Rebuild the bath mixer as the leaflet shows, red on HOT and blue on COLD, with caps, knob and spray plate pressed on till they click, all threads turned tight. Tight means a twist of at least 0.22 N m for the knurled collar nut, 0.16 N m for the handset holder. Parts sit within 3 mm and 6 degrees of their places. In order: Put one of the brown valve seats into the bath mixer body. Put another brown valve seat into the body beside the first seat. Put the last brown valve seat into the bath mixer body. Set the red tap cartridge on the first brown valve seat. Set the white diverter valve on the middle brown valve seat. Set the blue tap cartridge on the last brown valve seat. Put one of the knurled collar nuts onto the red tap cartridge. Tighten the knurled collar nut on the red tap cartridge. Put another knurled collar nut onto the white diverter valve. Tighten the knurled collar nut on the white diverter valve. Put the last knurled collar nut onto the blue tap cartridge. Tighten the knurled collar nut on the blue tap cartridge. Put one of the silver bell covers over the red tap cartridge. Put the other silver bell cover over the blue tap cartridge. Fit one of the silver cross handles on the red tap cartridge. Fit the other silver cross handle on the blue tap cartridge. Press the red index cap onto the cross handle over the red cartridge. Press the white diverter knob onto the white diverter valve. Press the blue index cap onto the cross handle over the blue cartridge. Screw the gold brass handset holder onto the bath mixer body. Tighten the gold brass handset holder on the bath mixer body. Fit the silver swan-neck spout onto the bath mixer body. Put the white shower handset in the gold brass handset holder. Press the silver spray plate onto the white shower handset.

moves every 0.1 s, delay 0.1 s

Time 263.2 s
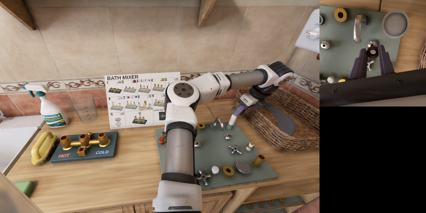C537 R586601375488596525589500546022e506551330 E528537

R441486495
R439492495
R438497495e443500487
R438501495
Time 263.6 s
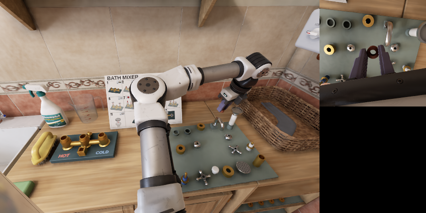C537 R563596373487596525589500546022e483548325 E528537

R438504495
R439507495
R439509495
R439510495
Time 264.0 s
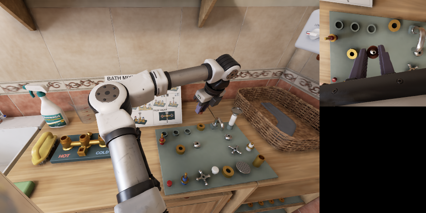C537 R538598371488596525589500546022e462551317 E528537

R439511495
R440511494
R440511494
R440511495
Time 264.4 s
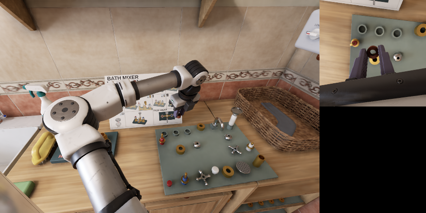C537 R514602369488596525589500546022e444555303 E528537

R439511495
R439511494
R439511494
R440511495e475516463
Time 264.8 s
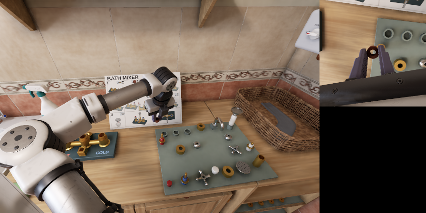C537 R490607367488596525589500546022e431559288 E528537

R440512495
R440511495
R439511494
R440511494
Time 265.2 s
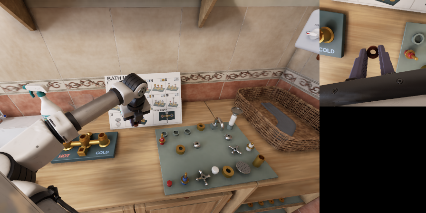C537 R466611365488596524589500546022e423565273 E528537

R440511494
R440511495
R442512495
R454513496
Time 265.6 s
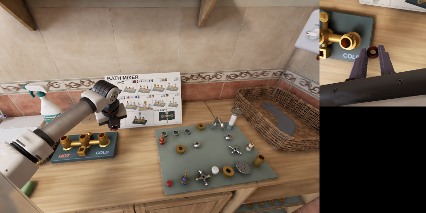C537 R442616362488596524589500546022e420569262 E528537

R468513497
R484509498
hold
hold
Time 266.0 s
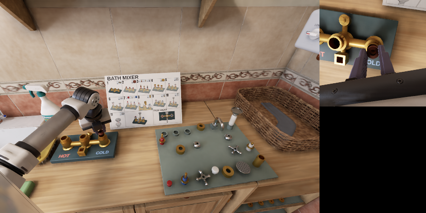C537 R431620361488596524589500546022e419572259 E528537

hold
hold
R501504500
R501509500501500500500
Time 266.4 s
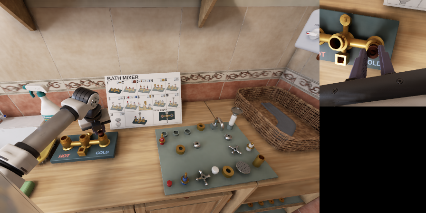C537 R431621361487596525589500546022e419572259 E528537

R501511500
R500509500
R500505500
hold
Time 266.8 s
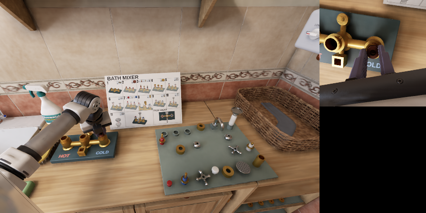C537 R431624361487596525589499546022e418574258 E528537

hold
R500500500500500500510
hold
hold
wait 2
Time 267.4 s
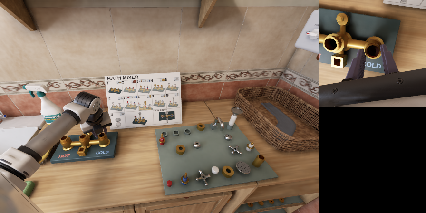C537 R431624361487596525589499546032e418574258 E528537

hold
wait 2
R504492501
R510484501499499500500
R527483501497498499500e503492513
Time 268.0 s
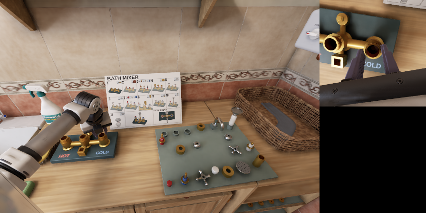C537 R432622362487596525589499546032e419572259 E528537

R542489501496498497500
R553496503495497496500
R554500503495497496500
R556503502494497496500
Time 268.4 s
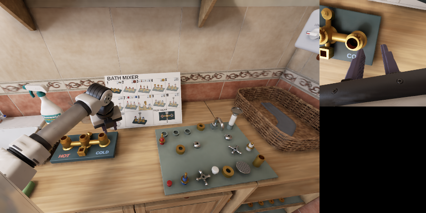C537 R449618362490598519587499549032e421570269 E528537

R555503501494497496500
R556503502494497497500
R556503502494497497500
R556503502495497497500
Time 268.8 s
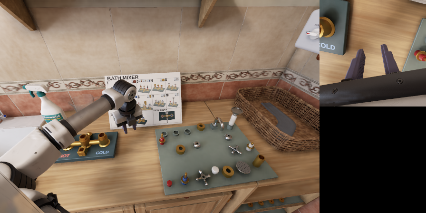C537 R474619363494599510584499553032e426568282 E528537

R555502502495497496500
R554502502495497496500
R551503503495497497500
R541506502496498498500
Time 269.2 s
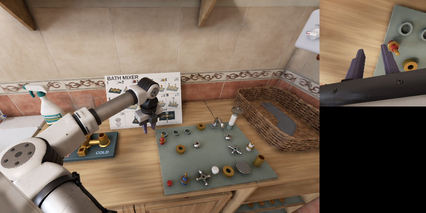C537 R492620364498600504582499557032e434568296 E528537

R528508501497499498500
R513506500
hold
R500500500
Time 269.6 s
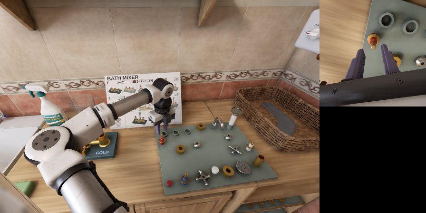C537 R502623364500600500581500558032e438569301 E528537

R500500500
hold
R500505500
R500514499
R501523499
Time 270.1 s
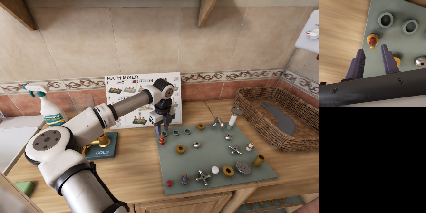C537 R502625364500600500582500558032e438570301 E528537

R500530499
R500529500
R500523500
R501514500
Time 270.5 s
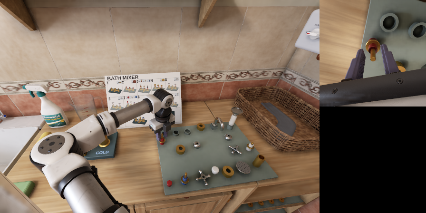C537 R503636364500600500581500558032e437575301 E528537

hold
hold
hold
R499500500500500500468
hold
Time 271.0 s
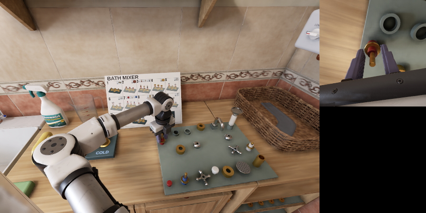C537 R502637364500600500581500558032e437576301 E528537

hold
hold
hold
hold
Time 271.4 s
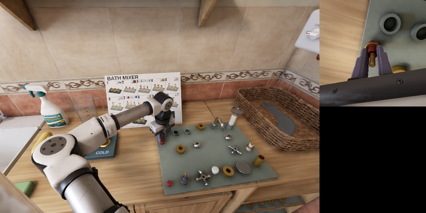C537 R502637364500600500581500558017e437576301 E528537

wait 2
R499488500
R497476500
R487462500500499500500
R475458498e491485486
R461460497e486485478
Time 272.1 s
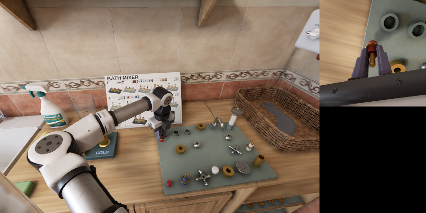C537 R499627364500600500581500559017e435570298 E528537

R452469497499499500500
R446477497500498500500
R444484496500498500500
R442489496500498500500
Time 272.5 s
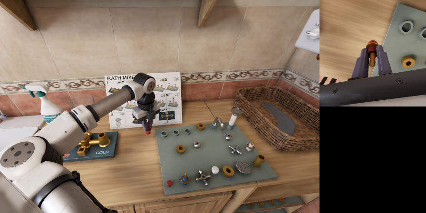C537 R477614362501600500580499560017e429566286 E528537

R442492496
R442495497500498501500
R441497496500498501500
R441498496
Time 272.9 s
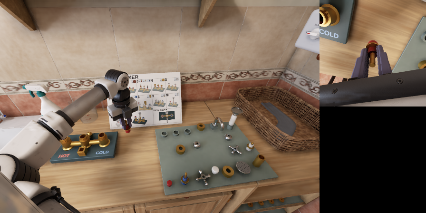C537 R457612361500600500579500562017e424566276 E528537

R441498496500498500500
R442499497
R441499496500498501500
R441499496
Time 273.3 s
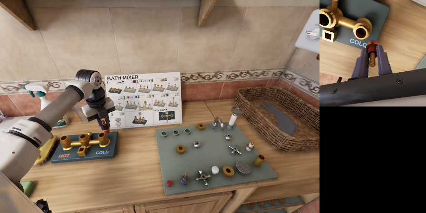C537 R434611360501600500577499563017e422567270 E528537

R441499496500498501500
R442499496500498500500
R442499496500498500500
R442501496500498501500
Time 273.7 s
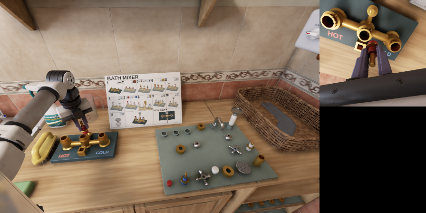C537 R407611358501600500576499566017e422567270 E528537

R445505497
R459510498500499501500
R474514499
R488511500
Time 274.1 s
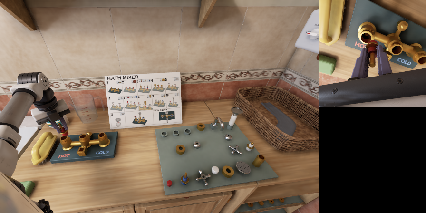C537 R391614357501600500575500567017e423568273 E528537

hold
hold
hold
R501501500
